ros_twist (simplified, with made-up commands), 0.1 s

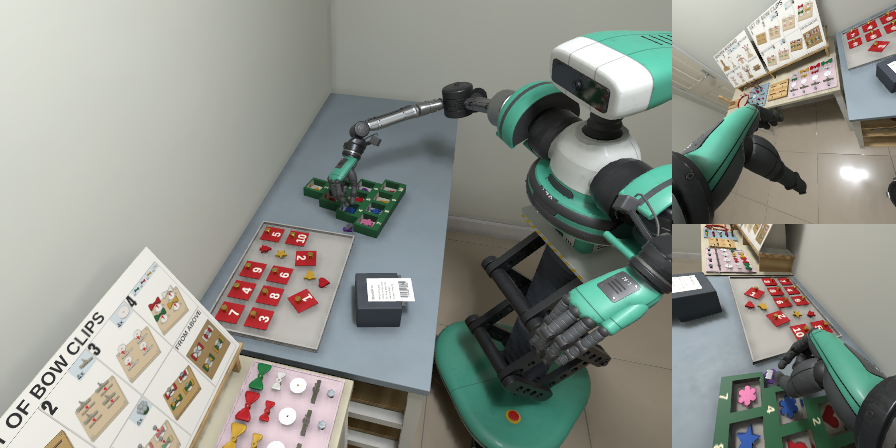R 502 -367 90, -14 40 -91, 94 34 1, 0, tips 16 36 123, 16 56 124, 6 44 73, -10 40 65, -21 39 59. L 365 379 360, -1 0 -100, -100 1 1, 96, tips 15 12 123, 21 -106 124, 4 -106 125, -13 -107 122, -28 -104 102. Base. Camera 814 688 928, -19 -74 -64, -97 25 0

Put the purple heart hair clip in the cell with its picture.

right_twist: {linear: {x: 0.023, y: 0.051, z: -0.101}, angular: {x: 0.02, y: 0.01, z: 0.40}}
right_gripper: {position: 0.005}
right_thumb: {thumb_x: 0.000, thumb_y: 0.000, thumb_z: 0.000}
right_index: {index_x: 0.000, index_y: 0.000, index_z: 0.000}
right_middle: {middle_x: 0.000, middle_y: 0.000, middle_z: 0.000}
right_ring: {ring_x: 0.000, ring_y: 0.002, ring_z: -0.009}
right_little: {little_x: 0.000, little_y: 0.000, little_z: 0.000}
left_twist: {linear: {x: 0.000, y: 0.000, z: 0.000}, angular: {x: 0.00, y: 0.00, z: 0.00}}
left_gripper: {position: 0.096}
left_thumb: {thumb_x: 0.000, thumb_y: 0.000, thumb_z: 0.000}
left_index: {index_x: 0.000, index_y: 0.000, index_z: 0.000}
left_middle: {middle_x: 0.000, middle_y: 0.000, middle_z: 0.000}
left_ring: {ring_x: 0.000, ring_y: 0.000, ring_z: 0.000}
left_little: {little_x: 0.000, little_y: 0.000, little_z: 0.000}
cmd_vel: {linear: {x: 0.000, y: 0.000}, angular: {z: 0.00}}
